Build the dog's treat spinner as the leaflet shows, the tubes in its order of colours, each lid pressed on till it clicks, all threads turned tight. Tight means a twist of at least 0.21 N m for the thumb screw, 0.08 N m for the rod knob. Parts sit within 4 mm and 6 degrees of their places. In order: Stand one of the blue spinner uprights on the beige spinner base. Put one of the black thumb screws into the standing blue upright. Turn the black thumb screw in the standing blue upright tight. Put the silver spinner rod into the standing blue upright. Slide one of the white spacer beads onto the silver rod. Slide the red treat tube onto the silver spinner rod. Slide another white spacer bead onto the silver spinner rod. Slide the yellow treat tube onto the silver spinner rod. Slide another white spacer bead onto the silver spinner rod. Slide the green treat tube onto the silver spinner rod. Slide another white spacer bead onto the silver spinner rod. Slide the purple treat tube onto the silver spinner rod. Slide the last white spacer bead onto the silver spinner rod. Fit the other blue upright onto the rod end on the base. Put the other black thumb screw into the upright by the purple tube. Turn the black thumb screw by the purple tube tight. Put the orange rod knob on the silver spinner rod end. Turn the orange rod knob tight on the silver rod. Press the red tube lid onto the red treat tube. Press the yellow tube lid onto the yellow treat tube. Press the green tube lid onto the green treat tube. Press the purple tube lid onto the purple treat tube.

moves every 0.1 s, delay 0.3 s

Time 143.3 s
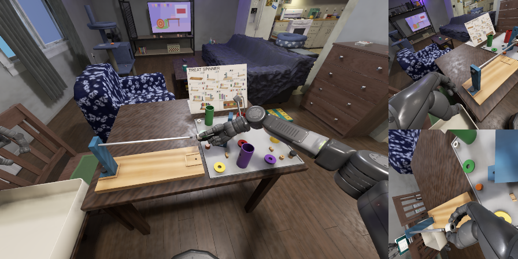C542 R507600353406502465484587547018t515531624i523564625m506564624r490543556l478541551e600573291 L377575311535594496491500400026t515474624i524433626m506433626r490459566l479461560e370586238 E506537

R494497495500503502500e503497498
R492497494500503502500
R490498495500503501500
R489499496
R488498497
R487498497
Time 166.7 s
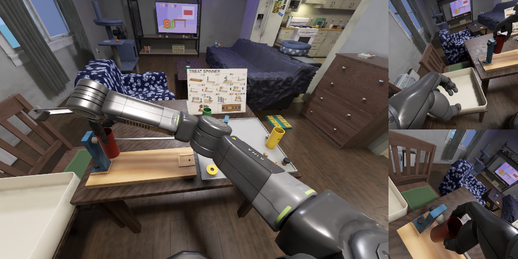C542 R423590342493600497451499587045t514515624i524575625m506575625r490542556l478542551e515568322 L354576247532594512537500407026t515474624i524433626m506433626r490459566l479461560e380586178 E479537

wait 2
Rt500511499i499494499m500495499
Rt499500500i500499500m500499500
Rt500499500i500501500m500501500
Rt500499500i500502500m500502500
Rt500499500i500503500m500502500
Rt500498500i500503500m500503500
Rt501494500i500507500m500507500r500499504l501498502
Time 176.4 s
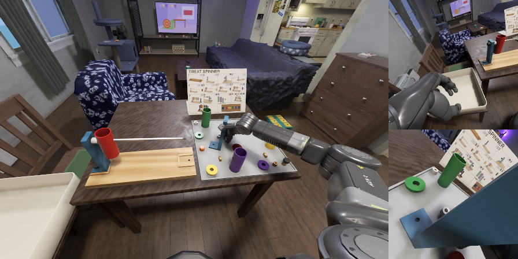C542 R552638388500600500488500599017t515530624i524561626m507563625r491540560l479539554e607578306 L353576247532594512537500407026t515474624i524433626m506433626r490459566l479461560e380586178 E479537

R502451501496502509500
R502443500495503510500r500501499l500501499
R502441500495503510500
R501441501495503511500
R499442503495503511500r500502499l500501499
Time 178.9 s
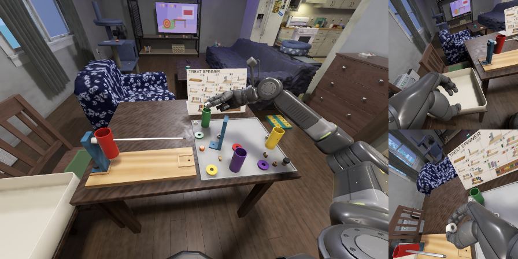C542 R518575372408533479496544589016t515530624i524560626m506562625r490543556l478542551e612573302 L353576247532594513537500407026t515474624i524433626m506433626r490459566l479461560e380586178 E479537

R493548484492504517500
R487552492492505516500
R479542496494504512500
R472523497497502506500t500509498i499496499m500496499
R474504497m500495498
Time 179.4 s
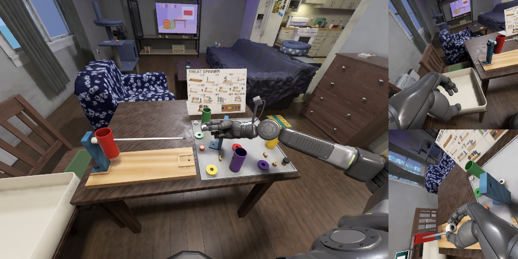C541 R514591354401501484487554583016t515530624i524560626m506562625r490543556l478542551e622572289 L353576247532594513537500407026t515474624i524433626m506433626r490459566l479461560e380586179 E479537

R485498498t500511497i499495498
Rt501513496m500494497
Rt500509497i500496498m500496498
R502500501
Rt500508498i499496499
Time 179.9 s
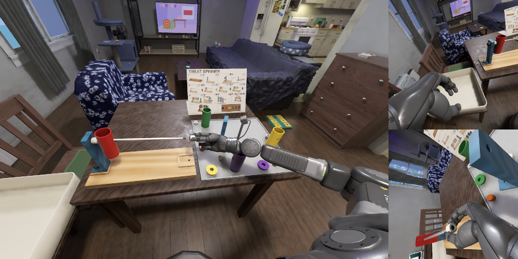C542 R503601352401489488484557581017t515530624i524560626m506562625r490543556l478542551e617583292 L353576247532594513537500407026t515474624i524433626m506433626r490459566l479461560e380586178 E479537

Rt501509498m499495498
hold
hold
hold
Re498509496
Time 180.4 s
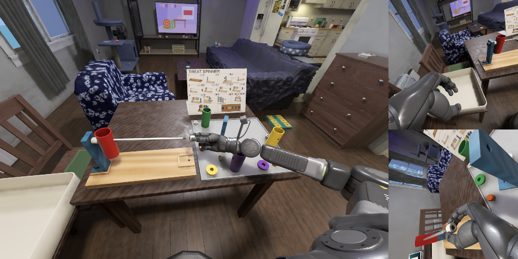C542 R503601353401490488484557581017t515530624i524561625m506563625r490543556l478542551e617583292 L353576247532594513537500407026t515474624i524433626m506433626r490459566l479461560e380586178 E479537

Re497517492
R500500500e495524489
Re493526488
Re490529487
Re488531486
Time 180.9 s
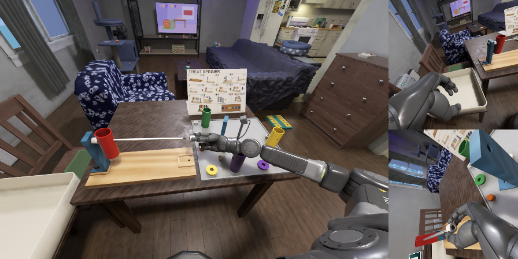C541 R503601353401490488484557581017t515530624i524561625m506563625r490543556l478542551e616586291 L353576247532594513537500407026t515474624i524433626m506433626r490459566l479461560e380586178 E479537

Re484534485
Re484530486
hold
hold
hold
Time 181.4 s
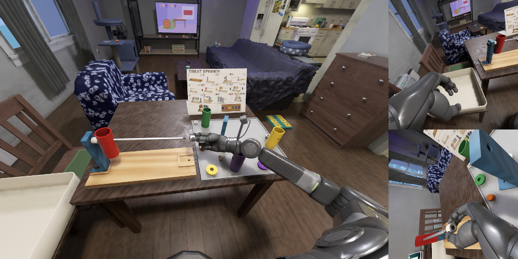C542 R503601352401490488484557581017t515530624i524561625m506563625r490543556l478542551e611600284 L353576247532594513537500407026t515474624i524433626m506433626r490459566l479461560e380586178 E479537

R498499501
R496498500
R493497499500500499500
R492497498500500498500
R490497498
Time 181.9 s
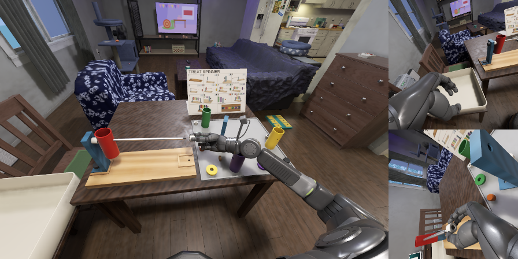C541 R503601353401490488485557581017t515530624i524561625m506563625r490543556l478542551e609605282 L353576247532594513537500407026t515474624i524433626m506433626r490459566l479461560e380587178 E479537

R489499498
R488499499
R486498499
R481498498
R478499497
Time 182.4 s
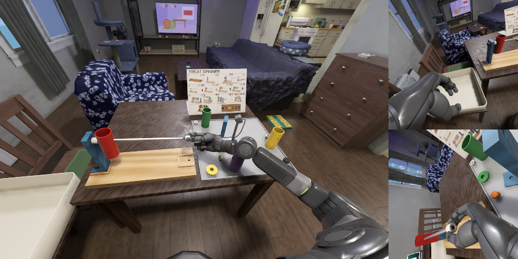C541 R498600351401492488485557581017t515530624i524561625m506563625r490543556l478542551e606605285 L353576247532594513537500407026t515474624i524433626m506433626r490459566l479461560e380587178 E479537

R479499498
R483499499
R490499500
hold
hold
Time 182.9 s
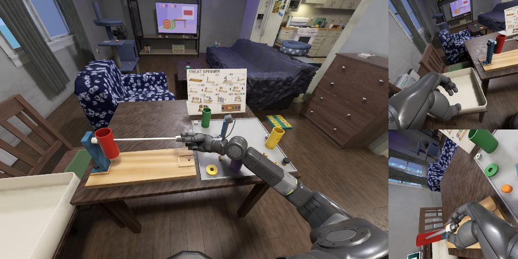C541 R488600350401492488485557581017t515530624i524561625m506563625r490543556l478542551e599610287 L353576247532594513537500407026t515474624i524433626m506433626r490459566l479461560e380587178 E479537

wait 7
R502500501
hold
hold
hold
Rt500506499m500497499
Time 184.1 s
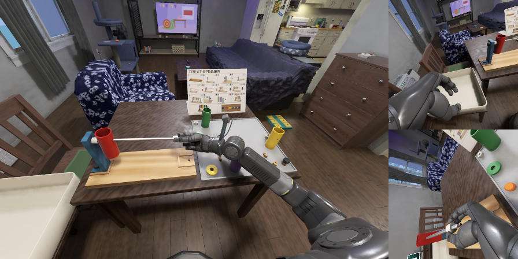C541 R487600350401492488486557581017t515530624i524561625m506563625r490543556l478542551e597612288 L353576247532594513537500407026t515474624i524433626m506433626r490459566l479461560e380587178 E479537

Rt500502500i500499500m500499500
Rt500499500i500501500m500501500
Ri500502500
Rt500499500i500502500m500502500
Rt500498500i500503500m500503500
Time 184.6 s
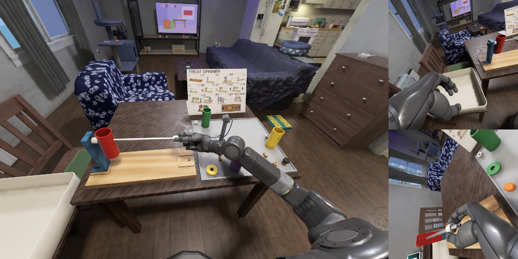C541 R487600350401492488486557581018t515529624i524561626m506563625r490543556l478542551e597612288 L353576247532594513537500407026t515474624i524433626m506433626r490459566l479461560e380587178 E479537

Rt500496500i500504500m500504500
hold
Rt500499500i500504500r500499502l500499501
Rr500498506l501498505
Rr500499504l500498504
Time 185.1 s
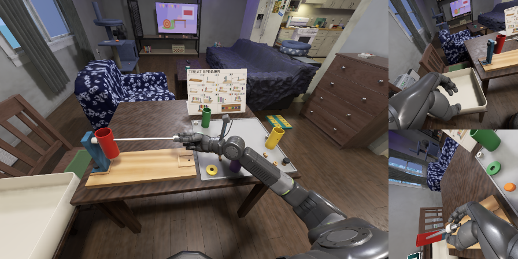C541 R487600350401492488486557581026t515525624i524565626m506567625r490543556l478542551e597612288 L353576247532594513537500407026t515474624i524433626m506433626r490459566l479461560e380587178 E479537

Rm501501500r500499503l501499506
Rr500498504
Rl501500504
Rl500500502
Rr500500502
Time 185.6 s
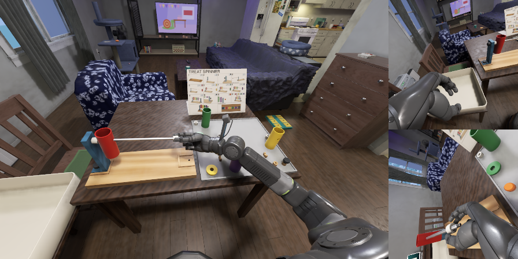C541 R487600350401492488486557581029t515525624i524569626m506569625r490541561l479539556e597612288 L353576247532594513537500407026t515474624i524433626m506433626r490459566l479461560e380587178 E479537

R508500501t500494500i500506500m500505500
R521501503t500489500i500511500m500511500r500501501
R530490504499501497500t500484500i500515500m500515500
R531470504498503491500t500485500i500514500m500514500
R525454504498504485500
R519450507498504482500
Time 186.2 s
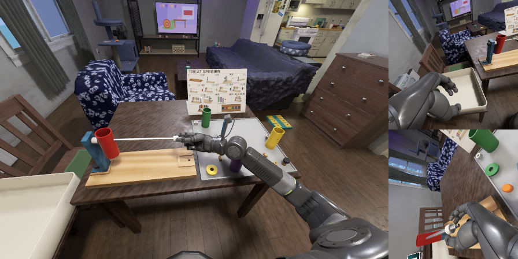C541 R490600351401492488486557581039t515520624i524574626m507574625r490540566l479539559e600610287 L353576247532594513537500407026t515474624i524433626m506433626r490459566l479461560e380586178 E479537

R521456513497505480500
R529466519496505480500
R540477525497505480500
R547486528497504481500
R550492530497504481500
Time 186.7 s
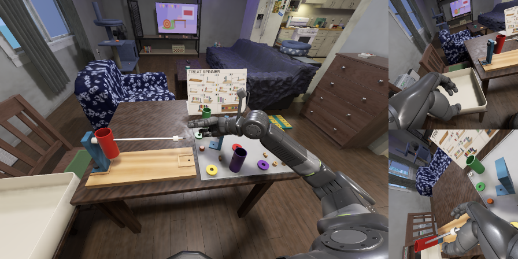C541 R502582354401515494505561579068t515505624i524588626m507588625r490540566l479539559e607593297 L353576247532594513537500407026t515474624i524433626m506433626r490459566l479461560e380587178 E479537

R551493531497505481500
R550494531497505481500
R549495531497505481500
R550497529497505481500
R551500526497505480500
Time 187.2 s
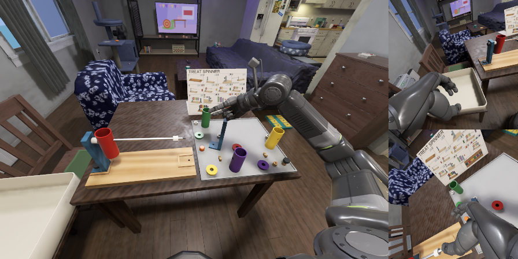C542 R525576367412547501532559574068t515505624i524588626m507588625r490540566l479539559e611578303 L353576247532594513537500407026t515474624i524433626m506433626r490459566l479461560e380587178 E479537

R552506520497505480500
R552512514497505480500
R552518509497506480500
R551522504497506480500
R551525500497505480500
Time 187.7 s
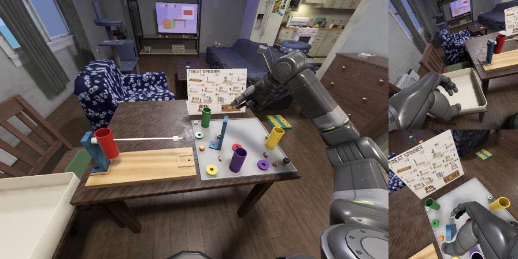C542 R551577380431573504556549567068t515505624i524588626m507588625r490540566l479539559e609570307 L353576247532594513537500407026t515474624i524433626m506433626r490459566l479461560e380587178 E479537

R551526498497505480500
R551527498497505481500
R550527499498505481500
R550528499497505481500
R550527499497505481500
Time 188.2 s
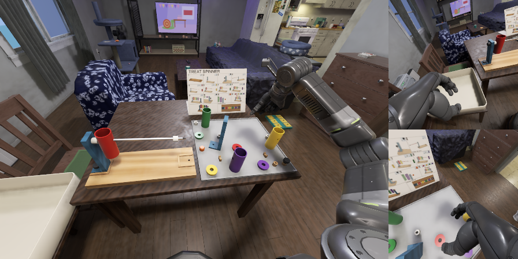C542 R577588382460591504575531559068t515505624i524588626m507588625r490540566l479539559e614567302 L353576247532594513537500407026t515474624i524433626m506433626r490459566l479461560e380587178 E479537

R546525499497504482500
R538521499498503485500
R526514499499503490500
hold
R503501500500501498500
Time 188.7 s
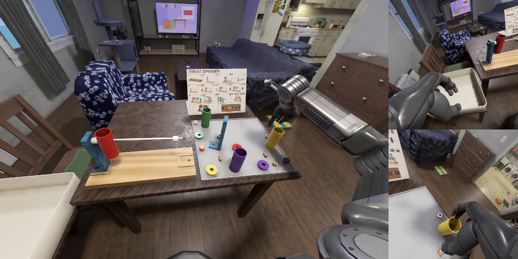C542 R603602381490600501585508551068t515505624i524588626m507588625r490540566l479539559e619566297 L353576247532594513537500407026t515474624i524433626m506433626r490459566l479461560e380586178 E479537

R500499500500500499500
hold
hold
hold
hold
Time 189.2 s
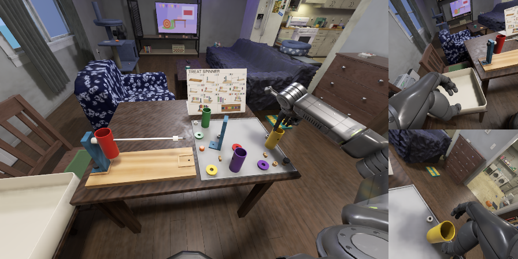C542 R610606381500600500587500549068t515505624i524588626m507588625r490540566l479539559e619566296 L353576247532594513537500407026t515474624i524433626m506433626r490459566l479461560e380587178 E479537

hold
R499500501
R498500501
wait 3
R500513499
R500526499
R500530499
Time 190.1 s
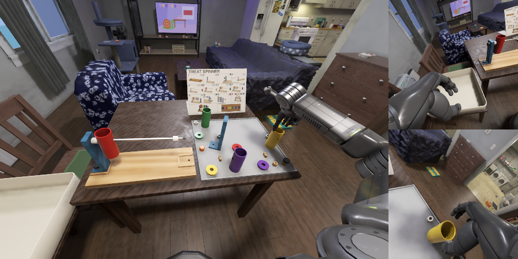C542 R610606381500600500587500549068t515505624i524588626m507588625r490540566l479539559e619566296 L353576247532594513537500407026t515474624i524433626m506433626r490459566l479461560e380586178 E479537

R500521500e501500499
R500510500
hold
hold
Rt500503500i500498500m500497500
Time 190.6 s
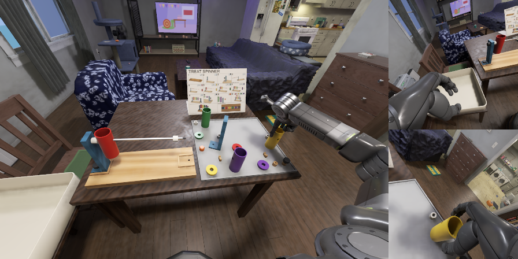C542 R610616380500600500587500549068t515505624i524588626m507588625r490540566l479539559e619567295 L353575247532594512537500407026t515474624i524433626m506433626r490459566l479461560e379586178 E479537

Rt500509500i500493500m500492500
Rt500512500i500489500m500488500
Rt500511500i500489500m500488500
R500500500t500509500i500495500m500495500
Rt500498500i500499500m500499500
Rt501506499i499496499m500496499
